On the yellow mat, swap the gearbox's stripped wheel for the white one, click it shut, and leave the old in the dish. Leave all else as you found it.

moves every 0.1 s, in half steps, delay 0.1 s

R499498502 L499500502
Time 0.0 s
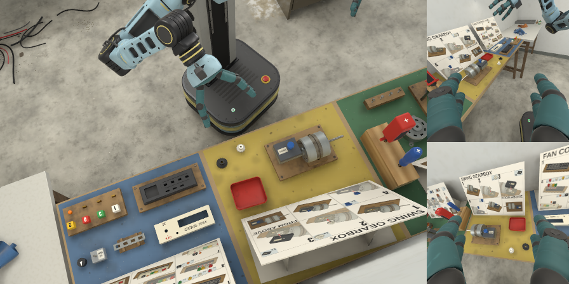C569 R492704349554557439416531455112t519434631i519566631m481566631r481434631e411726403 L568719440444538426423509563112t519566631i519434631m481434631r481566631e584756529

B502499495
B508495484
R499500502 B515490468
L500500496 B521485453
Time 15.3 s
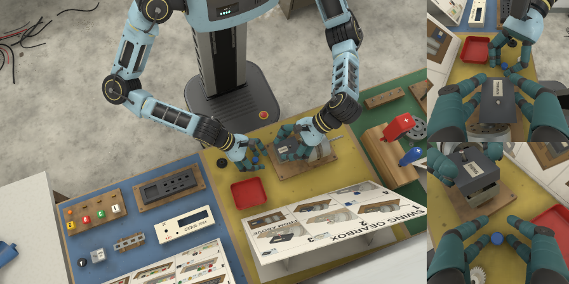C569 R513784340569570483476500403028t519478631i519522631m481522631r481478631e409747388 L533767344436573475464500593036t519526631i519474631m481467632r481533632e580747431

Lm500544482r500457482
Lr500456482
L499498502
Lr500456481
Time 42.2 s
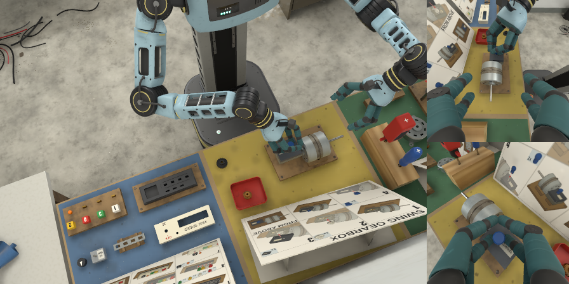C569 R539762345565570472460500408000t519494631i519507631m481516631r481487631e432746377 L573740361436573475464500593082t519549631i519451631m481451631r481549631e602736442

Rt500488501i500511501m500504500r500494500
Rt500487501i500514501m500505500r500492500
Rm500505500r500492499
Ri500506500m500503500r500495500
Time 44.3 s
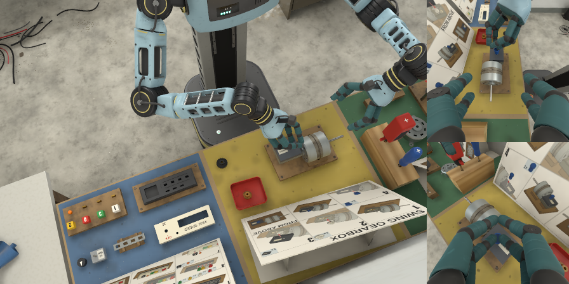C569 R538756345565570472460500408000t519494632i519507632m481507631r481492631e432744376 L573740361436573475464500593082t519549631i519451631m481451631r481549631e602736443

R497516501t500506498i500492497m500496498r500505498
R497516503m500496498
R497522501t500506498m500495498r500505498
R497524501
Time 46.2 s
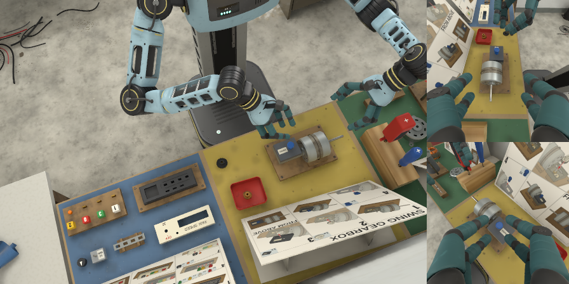C569 R525743352565570471460500408042t519470631i519528632m481527631r481473631e422740375 L573740361436573475464500593082t519549631i519451631m481451631r481549631e602736443

R414472553
R431480543t500499500i500502500m500502500
R450486532
R473492519
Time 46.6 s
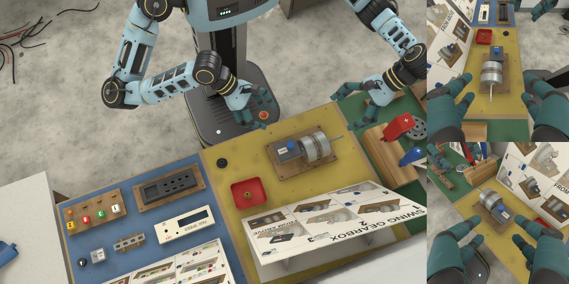C569 R513739360565570471460500408052t519466631i519534631m481533631r481467631e410738379 L573740361436573475464500593082t519549631i519451631m481451631r481549631e602736443

Rt500501500i500499500
hold
hold
hold
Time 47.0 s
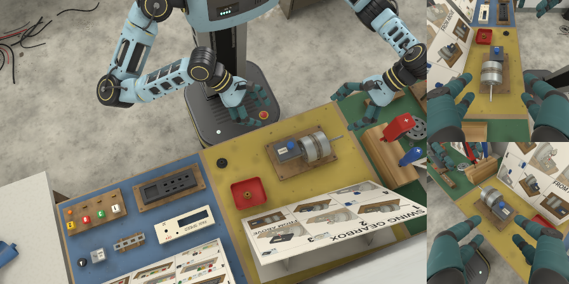C569 R511738361565570472460500408051t519466631i519534631m481533631r481467631e409737380 L573740361436573475464500593082t519549631i519451631m481451631r481549631e602736443

hold
hold
R499500502
hold
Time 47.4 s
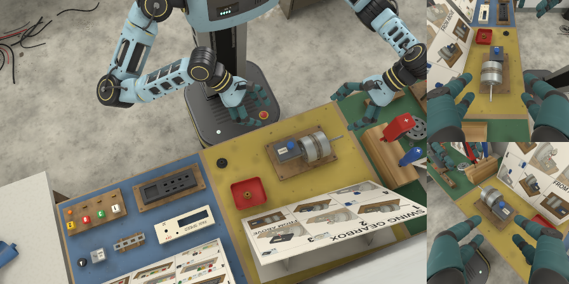C569 R511738361565570472460500408051t519466631i519534631m481533631r481467631e409737380 L573740361436573475464500593082t519549631i519451631m481451631r481549631e602736443

hold
hold
hold
hold
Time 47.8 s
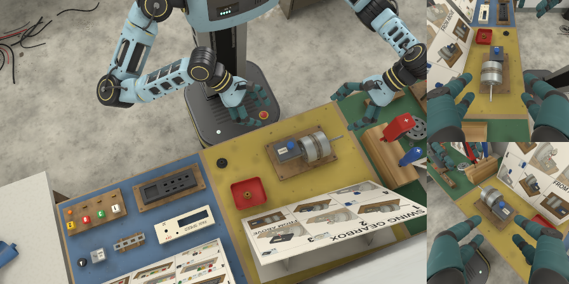C569 R511739361565570472460500408051t519466631i519534631m481533631r481467631e409737380 L573740361436573475464500593082t519549631i519451631m481451631r481549631e602736443

done
